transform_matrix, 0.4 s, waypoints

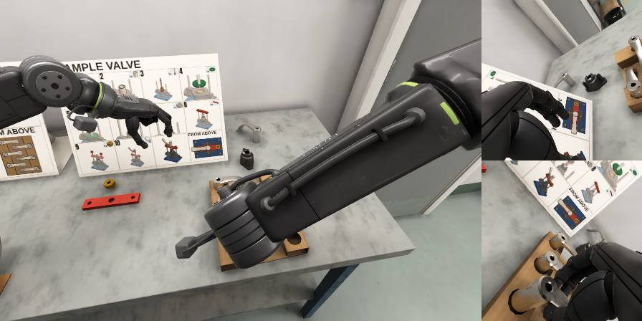R 361 75 965, 10 -7 -99, 92 38 6, 16, tips 13 24 104, 20 53 105, 6 52 105, -8 35 48, -18 34 44. L 487 285 1041, 11 -9 -99, -76 64 -14, 44, tips 13 -11 105, 20 -68 106, 5 -68 106, -8 -33 55, -18 -33 50. Base. Camera 134 18 1348, 71 14 -69, 20 -98 0
right matrix: -0.374 0.922 0.096 0.361 0.922 0.381 -0.067 0.075 -0.098 0.063 -0.993 0.965; gripper: 0.016; thumb: 0.013 0.024 0.104; index: 0.020 0.053 0.105; middle: 0.006 0.052 0.105; ring: -0.008 0.035 0.048; little: -0.018 0.034 0.044
left matrix: -0.643 -0.758 0.108 0.487 -0.766 0.636 -0.093 0.285 0.001 -0.143 -0.990 1.041; gripper: 0.044; thumb: 0.013 -0.011 0.105; index: 0.020 -0.068 0.106; middle: 0.005 -0.068 0.106; ring: -0.008 -0.033 0.055; little: -0.018 -0.033 0.050
base: 0.000 0.000 0.000

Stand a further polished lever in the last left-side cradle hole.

right matrix: -0.373 0.923 0.097 0.362 0.923 0.380 -0.066 0.075 -0.097 0.065 -0.993 0.940; gripper: 0.001; thumb: 0.013 0.030 0.103; index: 0.020 0.049 0.104; middle: 0.005 0.048 0.104; ring: -0.008 0.035 0.049; little: -0.017 0.034 0.045
left matrix: -0.643 -0.758 0.108 0.486 -0.766 0.636 -0.093 0.284 0.001 -0.143 -0.990 1.041; ring: -0.008 -0.033 0.054
